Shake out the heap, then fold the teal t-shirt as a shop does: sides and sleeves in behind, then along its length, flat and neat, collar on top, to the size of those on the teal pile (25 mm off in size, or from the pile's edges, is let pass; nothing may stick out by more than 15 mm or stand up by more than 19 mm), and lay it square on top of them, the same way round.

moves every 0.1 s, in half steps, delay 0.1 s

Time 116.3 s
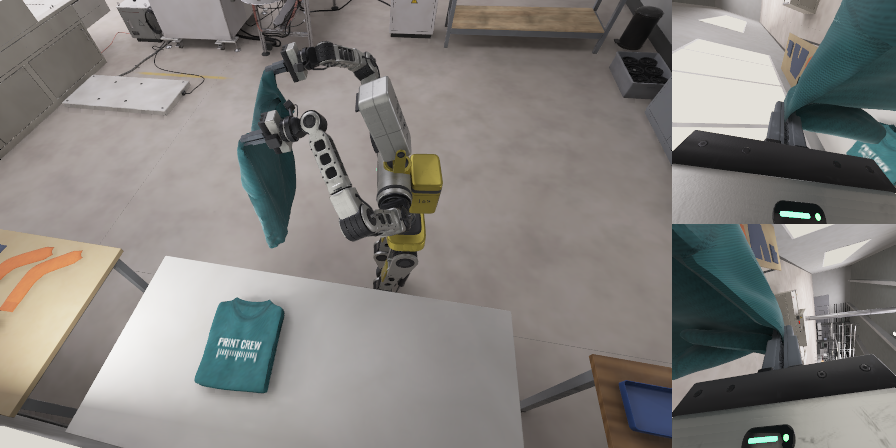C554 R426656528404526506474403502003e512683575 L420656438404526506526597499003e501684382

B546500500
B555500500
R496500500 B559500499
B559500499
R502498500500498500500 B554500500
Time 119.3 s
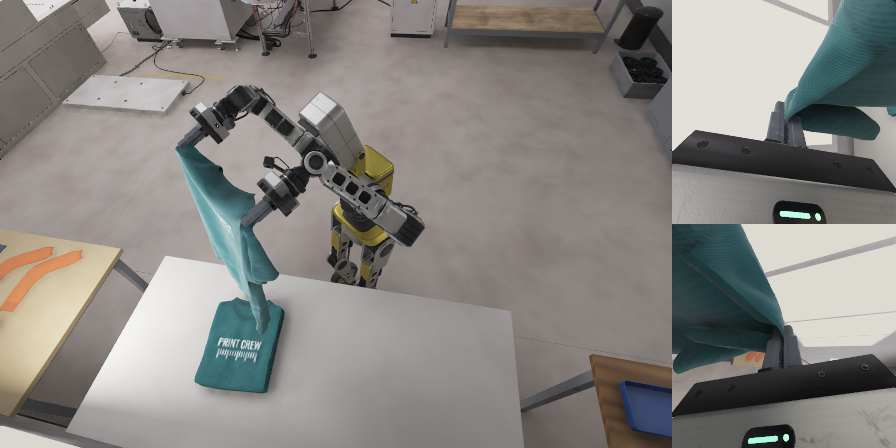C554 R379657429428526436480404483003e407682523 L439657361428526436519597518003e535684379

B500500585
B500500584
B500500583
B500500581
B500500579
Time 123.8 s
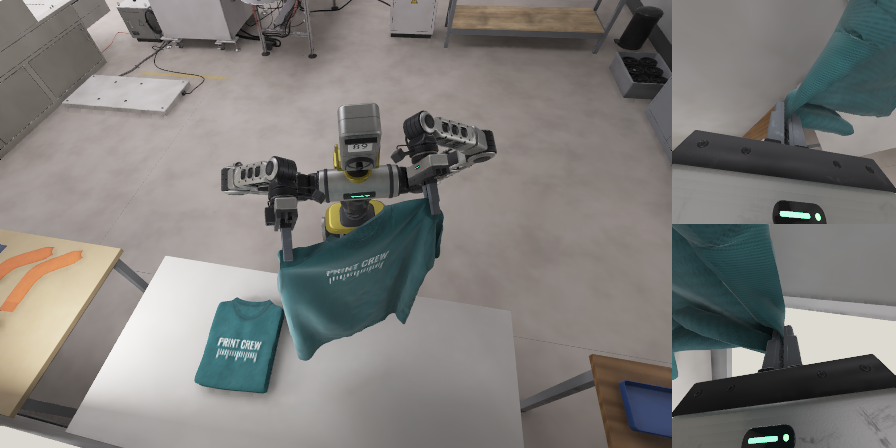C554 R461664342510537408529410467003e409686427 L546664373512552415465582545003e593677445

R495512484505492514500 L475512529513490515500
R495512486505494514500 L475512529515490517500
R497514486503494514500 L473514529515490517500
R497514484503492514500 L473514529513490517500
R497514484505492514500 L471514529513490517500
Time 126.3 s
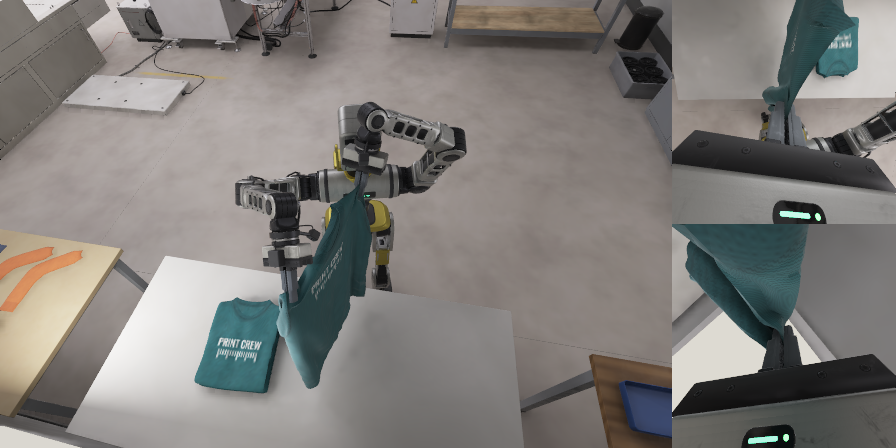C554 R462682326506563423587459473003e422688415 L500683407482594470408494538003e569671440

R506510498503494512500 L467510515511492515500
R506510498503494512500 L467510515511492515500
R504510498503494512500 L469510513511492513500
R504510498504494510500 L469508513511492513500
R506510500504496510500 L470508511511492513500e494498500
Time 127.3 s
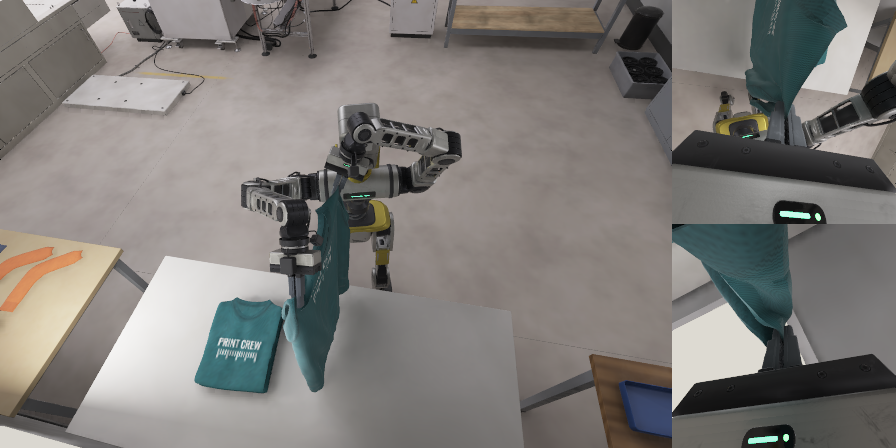C554 R465688326500569427595478479003e426688413 L485688413464592484408468522003e566671438

R504504500502496506500 L482504505506496508500
L488502503
L496500502502498502500
R500500502
hold
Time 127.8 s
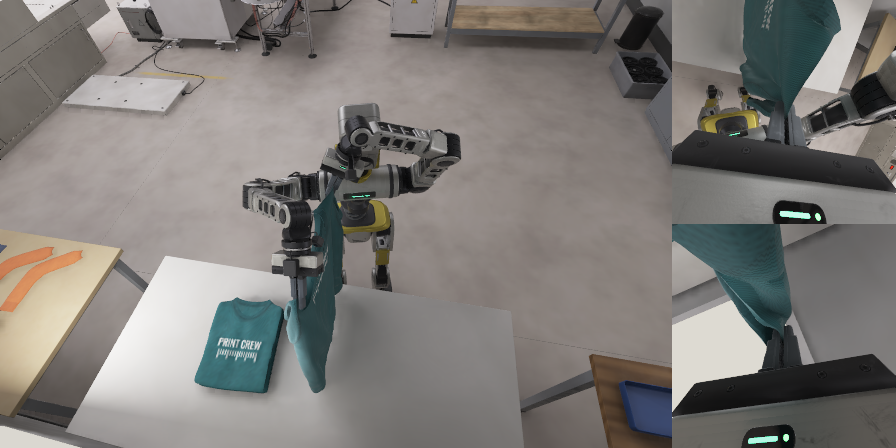C554 R466689325499570428597482481003e427688413 L481689414460591487409462517003e566672437

hold
R500500500500500502500
hold
hold
R500498500 L500500500
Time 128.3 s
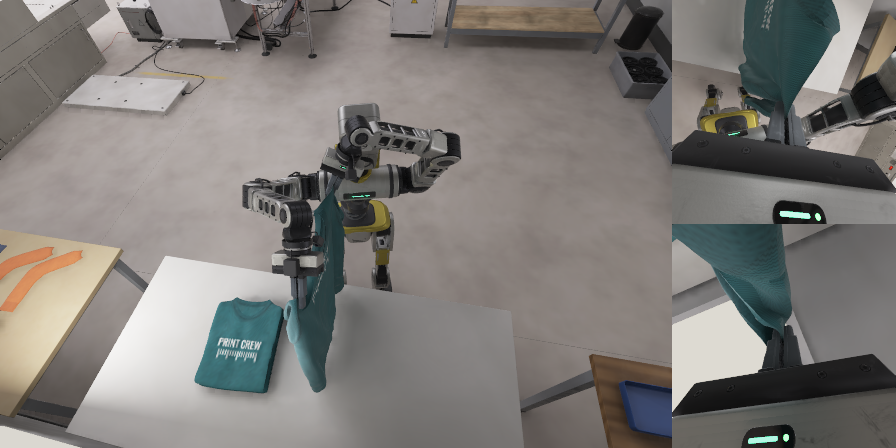C554 R466689326499570428597483482003e427688413 L481689414460591487409462517003e566671437

hold
hold
hold
hold
hold
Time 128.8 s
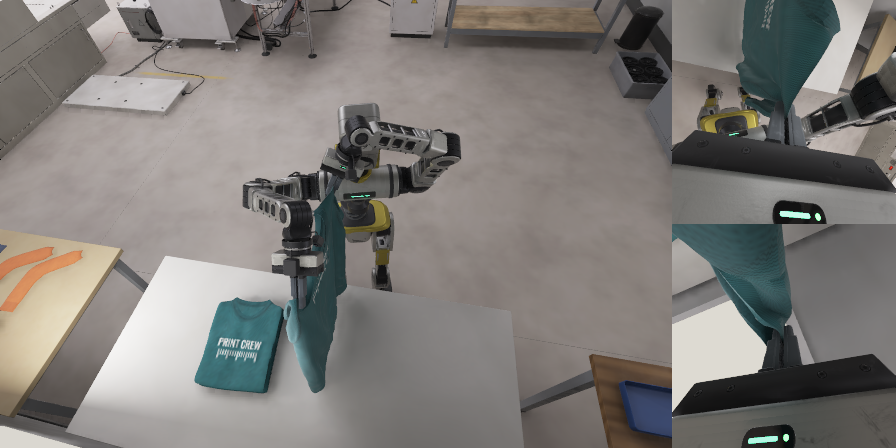C554 R466689326499570428597483481003e427688413 L481689414460591487409462517003e566672437

hold
hold
hold
hold
hold
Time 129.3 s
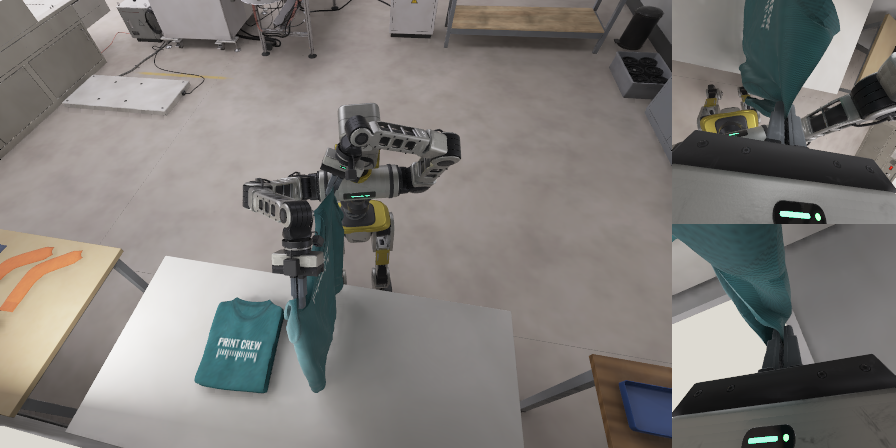C554 R466689326499570428597483482003e427688413 L481689414460591487409462517003e566672437

hold
hold
hold
hold
hold
hold
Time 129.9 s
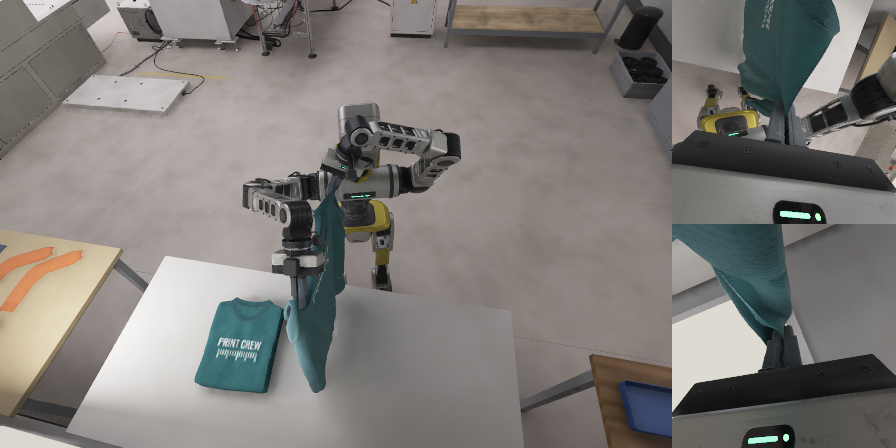C554 R466689326499570428597483481003e427688413 L481689414460591487409462517003e566672437

hold
hold
E499505
E497512
E496515
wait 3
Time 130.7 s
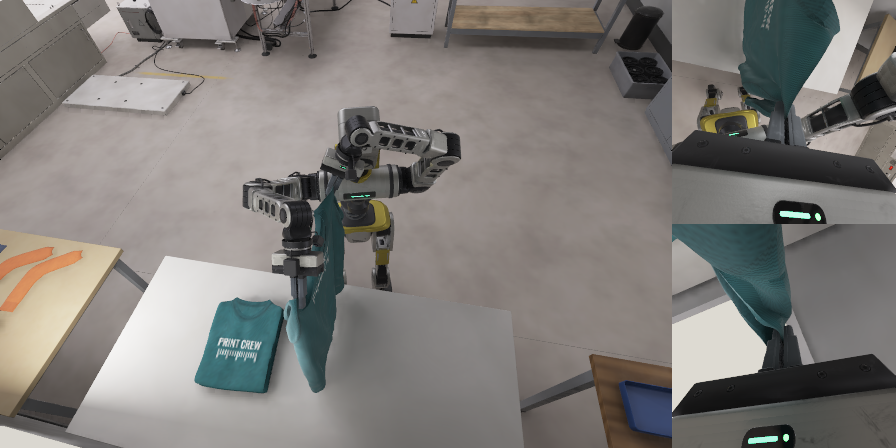C554 R466689326499570428597483481003e427688413 L481689414460591487409462517003e566672437

hold
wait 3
R496504488498500500500 L496504488
R491508476496500500500 L493508476
R489510470494500502500 L489510470
R491510472 L491510472
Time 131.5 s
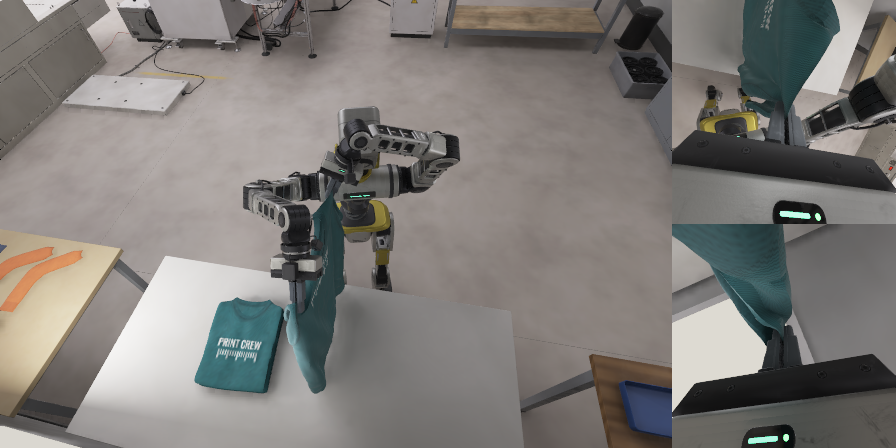C554 R465690323499569427597482482003e428689412 L480690411460591487409462517003e565672436

R493512476494502502500 L493510478
R495512480 L495512480
R495512482494500500500 L495514482
R496514484494500500500 L496516484
R496516488 L498516490
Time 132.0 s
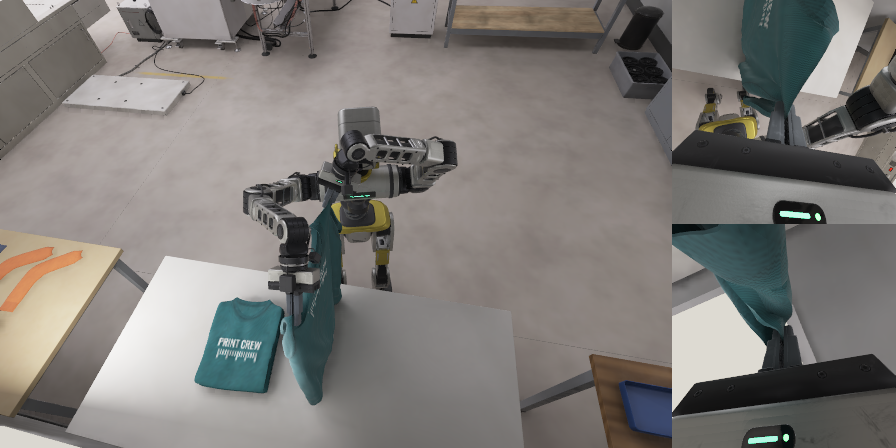C554 R463693316498565424597482482003e427691410 L478694405460591487409462517003e563674432

R498516494496500502500 L500516494
R502516496 L504516496498500498500
R506516498 L508518498498500496500
R512518498e502498500 L514518498498500496500
R518522497 L518520497500500496500
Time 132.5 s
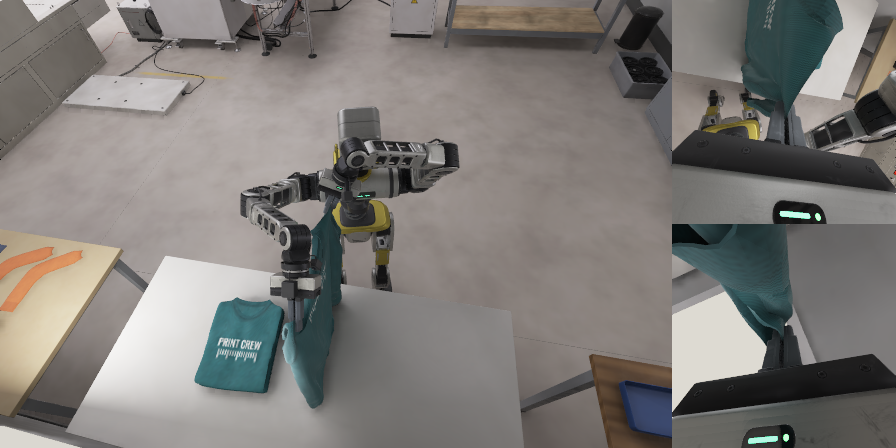C554 R463698315497563423597482482003e425693409 L479699403462591486408464517003e564675431

R524522495 L522522497500500496500
R526524495 L526524495500500496500
R528526495 L528524495498500496500
R528526495 L528526495498500494500
R528526495 L528528495500500494500
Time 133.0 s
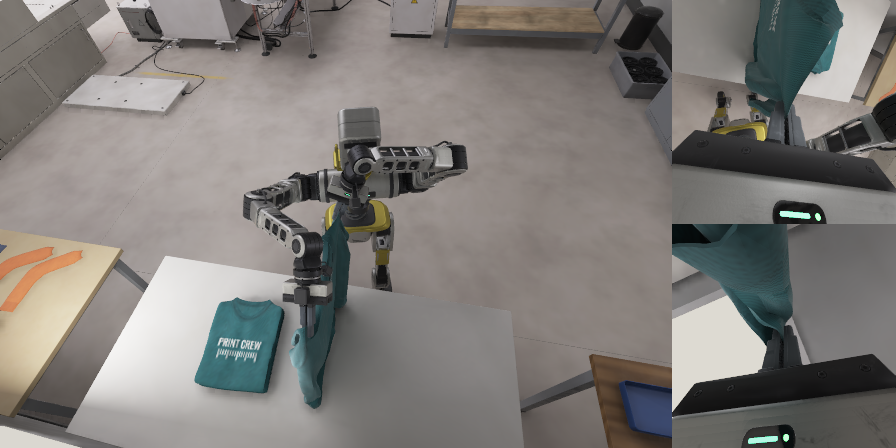C554 R470705314497563423597483482003e427694408 L486705402465593485407468518003e570676430

R528528495498500498500 L528530495500500494500
R530530493 L530530495498500494500
R530532493498500498500 L532530495498500494500
R532532495 L532532493498500494500e526504505
R534534493498500498500 L534534493500500494500
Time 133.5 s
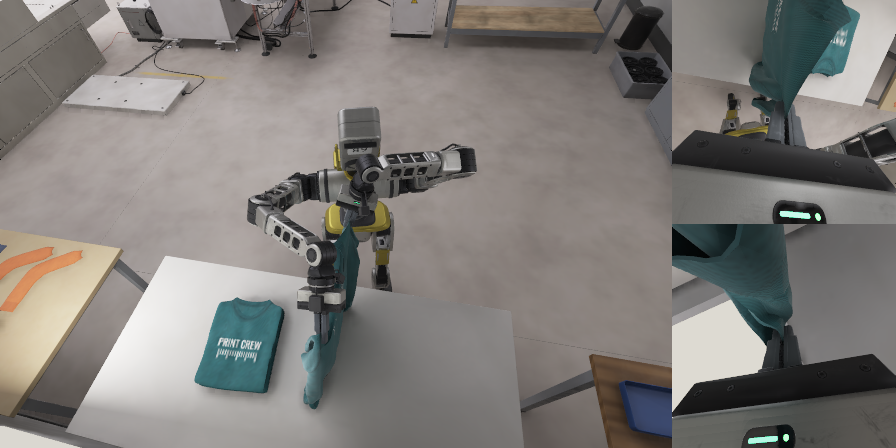C554 R478713312498562422596481482003e430696405 L494713401471594484405474518003e576678430

R536534493 L536534495500500494500
R536536493498500498500 L538536493498500494500
R538538493498500498500 L538538491498500494500
R538538491498500498500 L540538491498500492500
R542538491498500498500 L542540491498500492500
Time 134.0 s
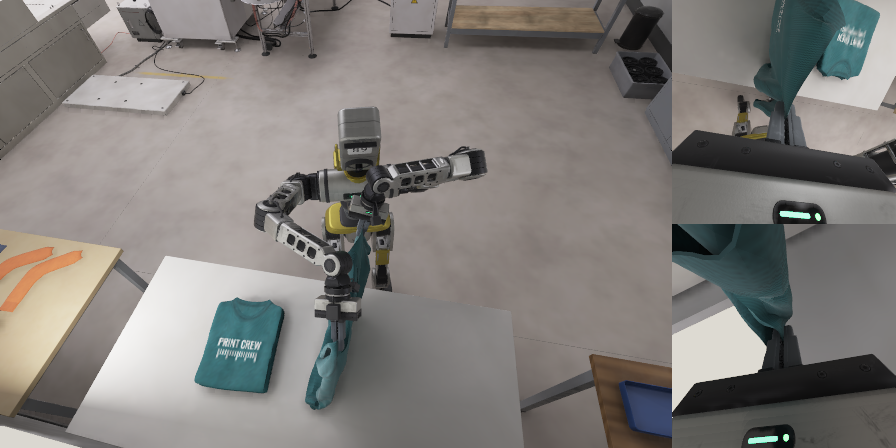C554 R488722310499561421596479482003e435699402 L504723399476596483404479519003e584681430

R542540491 L544540493500500494500
R544542491498500498500 L546542491500500494500
R546544489 L546544491498500494500
R548544489498500498500 L548546491498500494500
R550546491498500498500 L550544489498500494500
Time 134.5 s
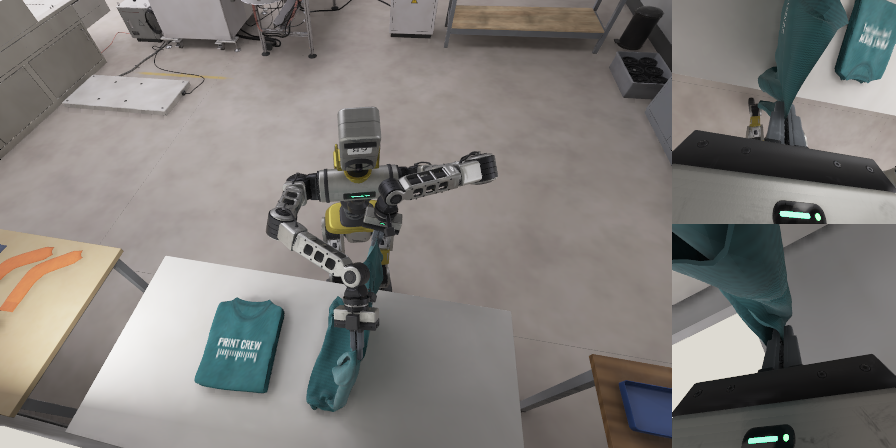C554 R500734308500561420596477482003e444704398 L516735396481597482403485519003e593686430

R550548491498500498500 L552546490498498494500e534518509
R552548490498500498500 L552548490498498492500e532518511
R552550490498500498500 L552550490498500492500e534524509
R550548489498500498500 L550548489e534526507
R532528493 L532528495500500496500
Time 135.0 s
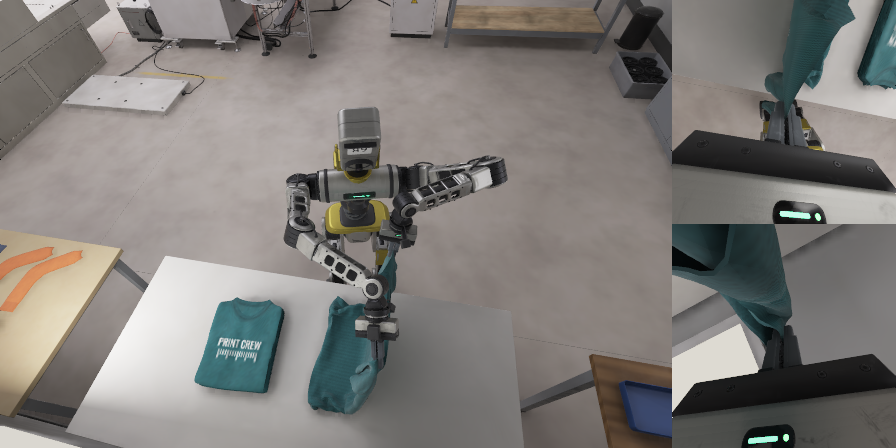C554 R514747305501560420595474482003e456712396 L530748394487597481402491519003e603692432

R512508498 L512510498
hold
hold
R500500500 L500498500
hold
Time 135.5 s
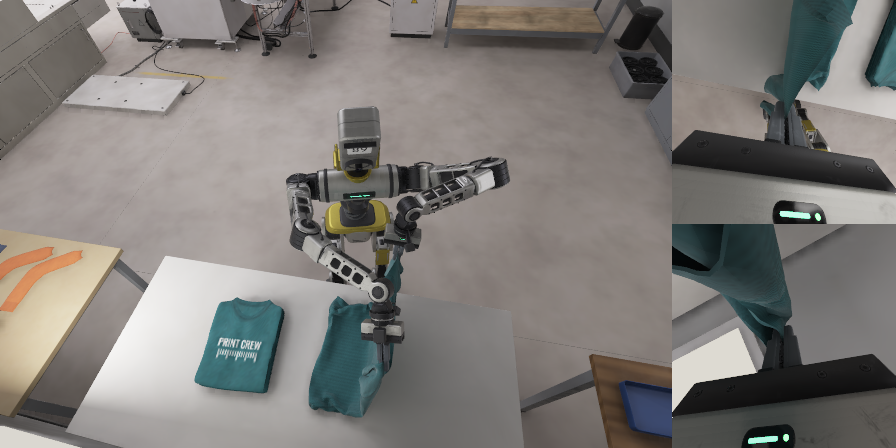C554 R517750305501559420595474482003e461715395 L533751393488598481402492519003e605694433

hold
R496500500 L498500500 B500500501
R496500500 L498500500 B500500503
R494500500500502500500 L498500500 B500500504
R492498500 L496500500500502500500 B501500506
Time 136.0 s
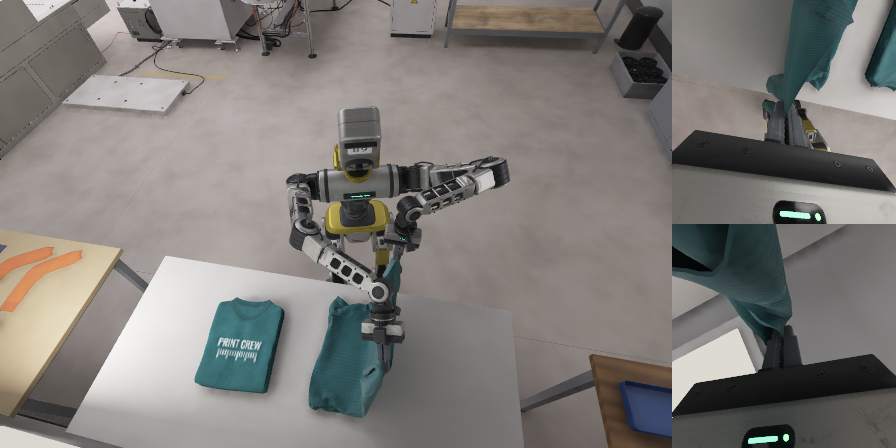C554 R517750305502559420595474483003e460714395 L533751393488598481402492518003e605694433

R490500500500502500500 L494500500 B501500508
R486500501500502500500 L492500500500502500500 B501500509
R482500501500502500500 L492498500500504500500 B501500510
R478498501500504500500 L490498499 B501500512
R474502500500504500500 L488500499500504500500 B501500514
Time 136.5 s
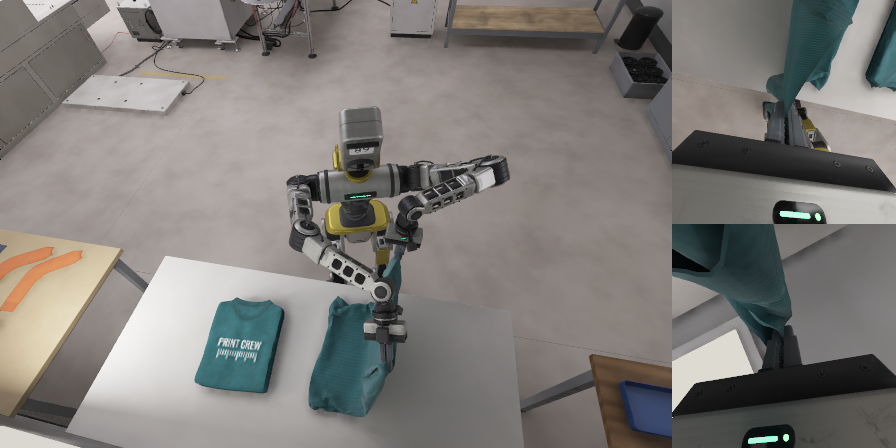C554 R519750305503559420595474484003e460714393 L534751394488598481402492518003e606693434

R472500500500504502500 L486500499500504500500 B502500515
R468500501500506500500 L484500499500506500500 B502500516
R464500501500506500500 L482500496500506500500 B502500518
R462500500500506500500 L480500498500506500500 B502500519
R458498501500506500500 L478498497498506500500 B502500520
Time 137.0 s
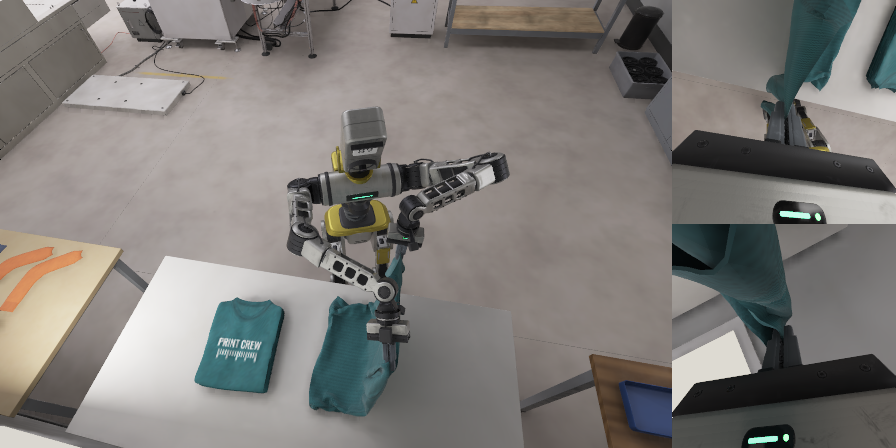C554 R522750305504559420595474485003e459711388 L535751394489598481402492516003e605692438

R454500500500508500500 L476500497498508500500 B502500520
R451500501500508500500 L476500496500508500500 B502500521
R451500500500508500500 L476500496500508500500 B502500522
R449500501500508500500 L474500495500508500500 B502500523
R447500501500508502500e466484505 L473500494500508500500 B502500524
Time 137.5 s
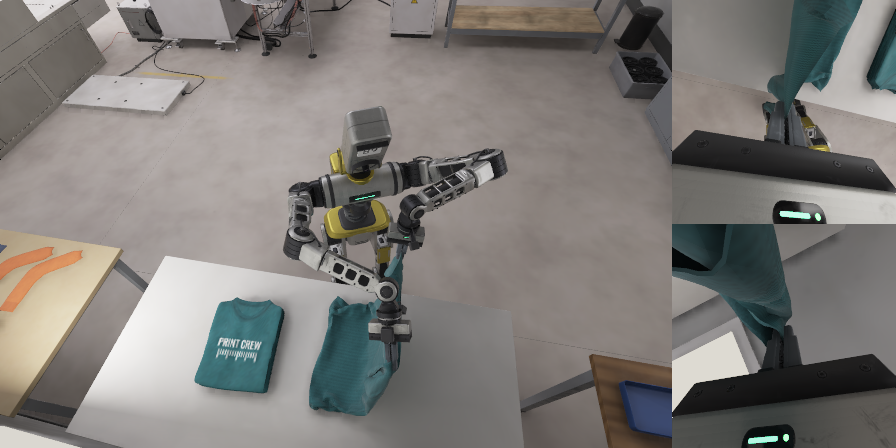C554 R523750305504559420595473485003e458710384 L536751394489597481402492516003e605692440

R443500500500510502500 L472498496500508500500 B502500524
R443498499500510500500 L472498495500510500500 B502500524
R442500499500510500500 L472500495500510500500 B503500524
R442500498500510500500 L471500494500510500500 B503500525
R442502499500510500500 L471500493499510502500 B503500525
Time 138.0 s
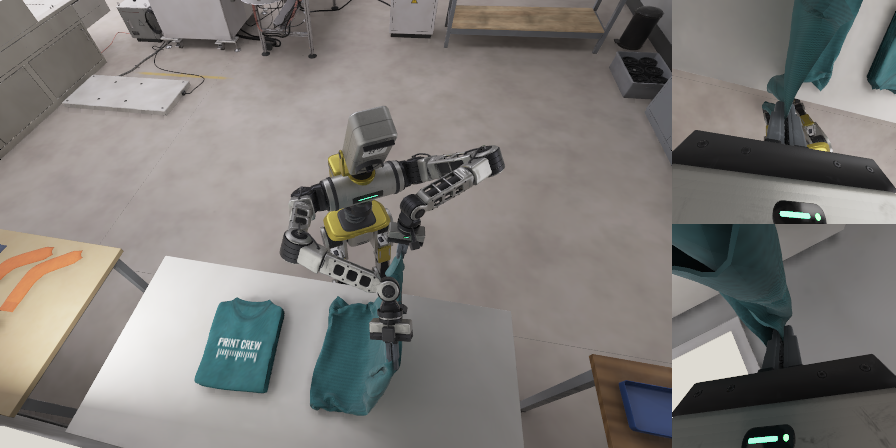C554 R523750305504559419595474486003e456707380 L536751394489598481401492515003e603691443

R441500500500510500500 L470500495499508502500 B502500525
R439498500500510500500 L470500496500508500500e477492486 B502500524
R439498499500510500500 L470498495500510500500 B502500524
R439500498500510500500 L471498493498510499500 B502500523
R442502498499510502500 L473500493500510500500 B502500523
